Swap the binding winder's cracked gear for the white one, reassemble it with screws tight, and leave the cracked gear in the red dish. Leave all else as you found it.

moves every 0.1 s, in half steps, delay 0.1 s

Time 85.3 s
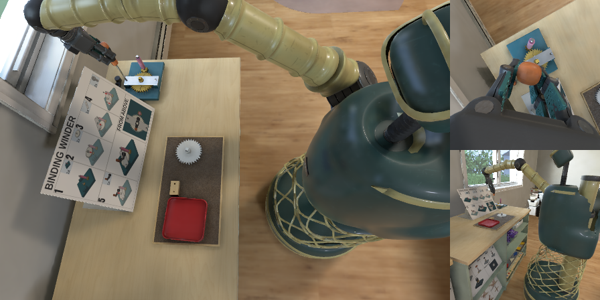C568 R376675419522594527573503432031e479597379

R512510495497392497500e567428531
R512510495497390497500e569436551
R511510498499388496500e569446578
R513510502499390496500e567460605
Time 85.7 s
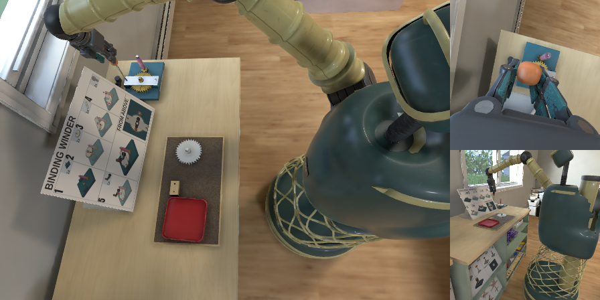C568 R378675418496594535600503503031e493581384

R511510506497392497500e561476628
R508510509499394496500e555498648
R505510509499396496500e547524658
R504508510497400494500e538546659
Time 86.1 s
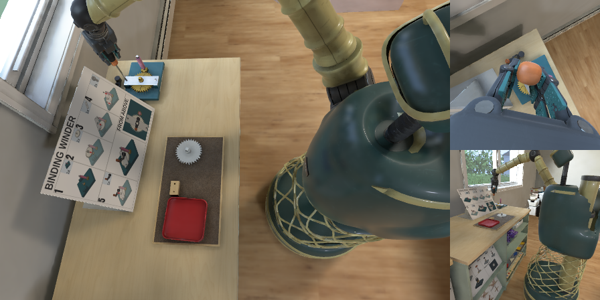C568 R380675419472593522566502576031e507575409

R504508513497404497500e529564655
R501508513497406497500e520580645
R500508511499408499500e508592626
R497508511500408497500e494594603
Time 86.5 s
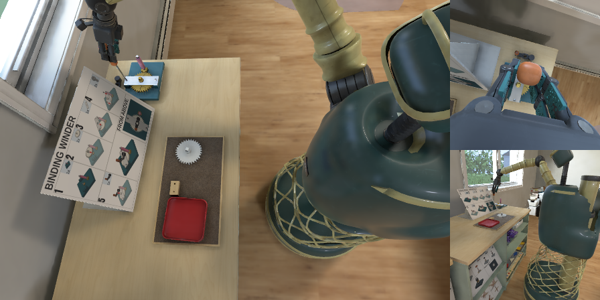C568 R381675421466594498498501600031e515587440

R495508510499408499500
R494508508500408500500
R491508505500408500500
R489508502501406501500
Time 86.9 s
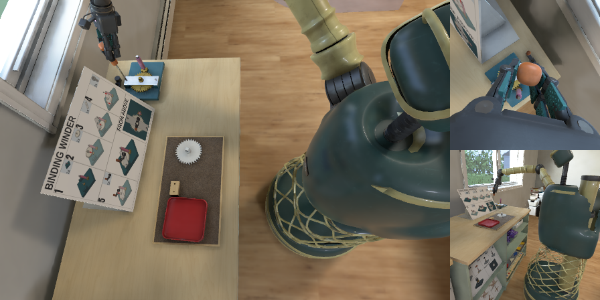C568 R380675423476594476434502575031e512605457

R489506500501404501500
R489506500501404501500e435554473
R487506495501402501500e428550460
R489506494501400501500e426542446
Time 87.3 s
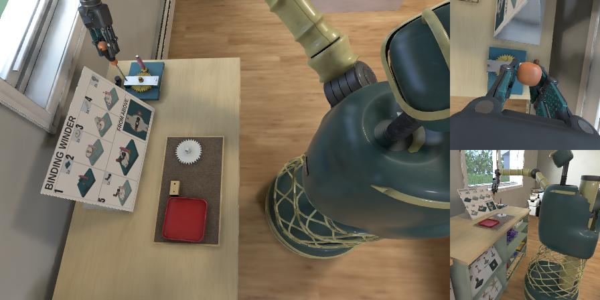C568 R378675424498594465401503513031e499618455

R489506491503400503500e429534438
R491506490503402503500
R495496491501430501500
R497482494500470503500
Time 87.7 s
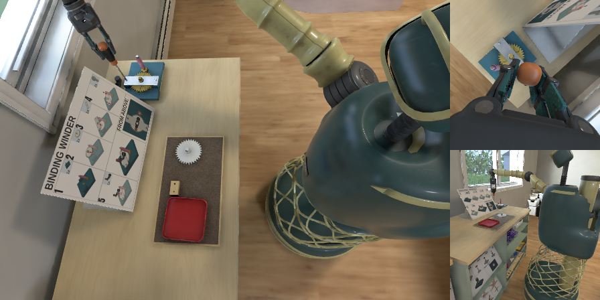C568 R376675424519594471414503450031e483626441

R504476499498514504500
R510482502499548501500
R513494502500572500500
R510498502499590501500e567474566
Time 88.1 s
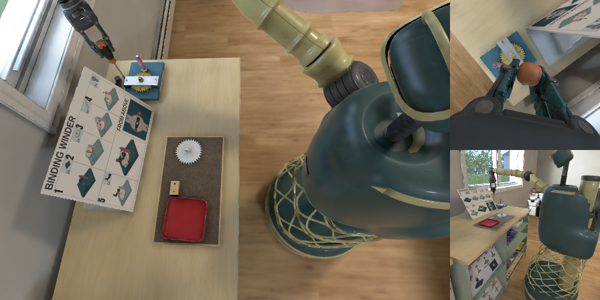C568 R376672423520594473416502446031e485623442

R511496500499598501500e572472567
R511494500499600501500
R510496499499598501500
R510496496499596501500
